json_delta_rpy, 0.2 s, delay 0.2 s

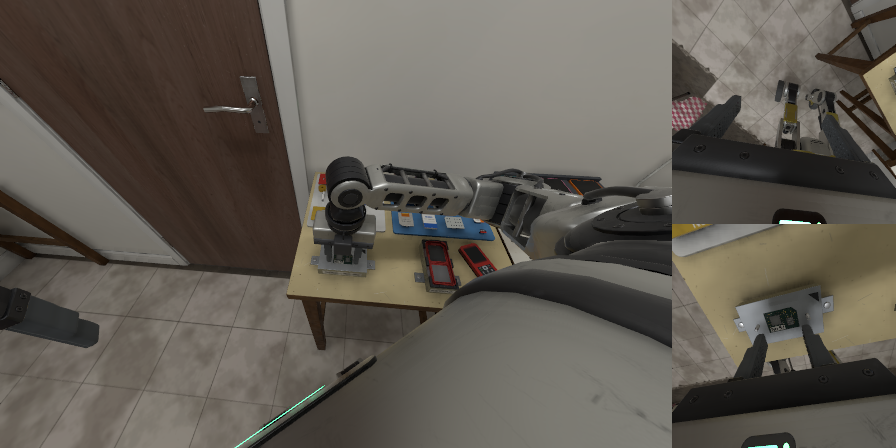R 319 -178 55, 0 1 -100, -59 -81 -1, 48. L 273 205 252, 0 0 -100, 0 -100 0, 110. Base. Head -30 51. Camera 106 -38 484, 55 -31 -78, -50 -87 0

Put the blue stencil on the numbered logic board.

{}
